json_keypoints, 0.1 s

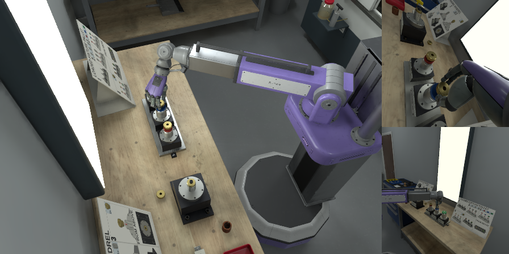R 667 -240 1011, 0 0 -100, 65 76 0, 33, tips 16 22 122, 24 70 123, 7 70 123, -8 31 79, -18 32 70. Base. Camera 767 658 2092, -15 -56 -82, -97 26 0
{"arm": {"points": [666.7, -239.3, 1131.5, 649.9, -259.9, 1011.5, 684.5, -219.5, 1011.5], "thumb": [15.6, 21.9, 122.3], "index": [23.5, 70.5, 122.7], "middle": [6.7, 69.8, 123.3], "ring": [-8.5, 31.4, 78.6], "little": [-18.2, 32.4, 70.3]}, "base": [0.0, 0.0, 0.000]}

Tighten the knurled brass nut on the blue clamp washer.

{"arm": {"points": [667.6, -239.6, 1131.7, 656.9, -252.8, 1011.7, 678.8, -226.8, 1011.7], "thumb": [18.6, 53.9, 110.3], "index": [22.5, 57.5, 119.7], "middle": [5.8, 54.8, 117.3], "ring": [-8.5, 30.4, 74.6], "little": [-17.2, 31.4, 66.3]}, "base": [0.0, -0.1, 0.000]}
